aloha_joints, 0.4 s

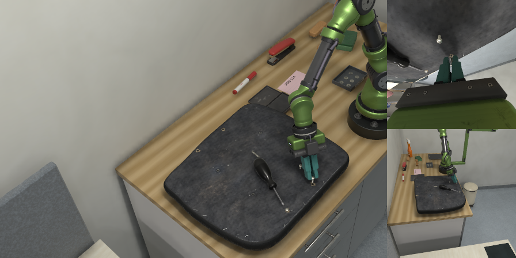R joints 43 18 36 121 14 42 -99, 387 19 108, 24 39 -89, -86 51 0, 9. Camera 1174 509 1271, -43 -55 -72, -70 70 -11
[0.753, 0.320, 0.633, 2.116, 0.246, 0.727, -1.722, 0.10]

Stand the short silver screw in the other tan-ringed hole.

[0.747, 0.337, 0.631, 2.124, 0.252, 0.701, -1.719, 0.00]
